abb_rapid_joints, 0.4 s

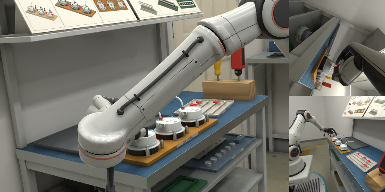R joints -66 39 83 -119 128 3, 499 345 81, 15 -96 -23, 99 14 8, 4, tips 24 48 155, 25 82 157, 9 64 89, -14 61 79, -31 59 72. Torso joints 288. Base. Camera -223 966 372, 72 -66 -22, -69 -72 -9
MoveAbsJ [-65.7,39.4,83.3,-118.5,127.6,2.8], vmax, fine, tool0;
g_MoveTo 4.2;
Set_thumb [23.7,47.6,154.7];
Set_index [25.5,81.9,157.3];
Set_middle [9.2,64.3,88.9];
Set_ring [-14.0,61.4,79.4];
Set_little [-30.9,58.9,72.4];
Set_torso [287.6];
Set_base [0.0,0.0,0.0];

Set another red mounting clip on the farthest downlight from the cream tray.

MoveAbsJ [-66.0,39.6,83.0,-118.7,128.1,2.5], vmax, fine, tool0;
g_MoveTo 0.0;
Set_thumb [24.8,55.1,151.6];
Set_index [26.6,75.8,154.6];
Set_middle [9.3,63.7,89.3];
Set_ring [-14.3,61.1,79.4];
Set_little [-30.2,58.8,73.0];
Set_base [-0.1,0.1,0.0];
